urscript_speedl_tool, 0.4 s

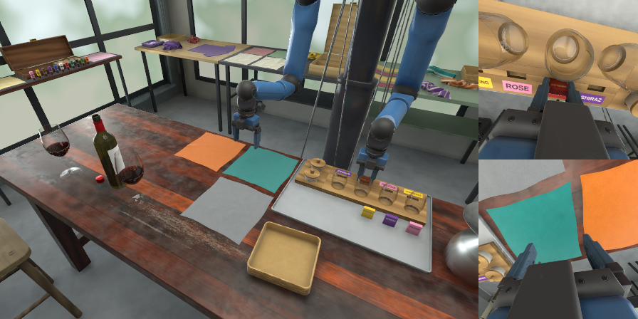R 22 598 953, 0 100 0, -80 0 60, 94. L 482 678 796, 0 100 0, -86 0 51, 35. Base. Camera 724, -1 59 81, 100 1 0

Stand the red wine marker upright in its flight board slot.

speedl(in_tool([0.000, 0.000, 0.000, 0.00, 0.00, 0.00]), a=5) # right
rq_move(0) # right
speedl(in_tool([0.000, 0.000, 0.007, 0.00, 0.00, 0.00]), a=5) # left
rq_move(177) # left
set_base([0.000, 0.000, 0.000])
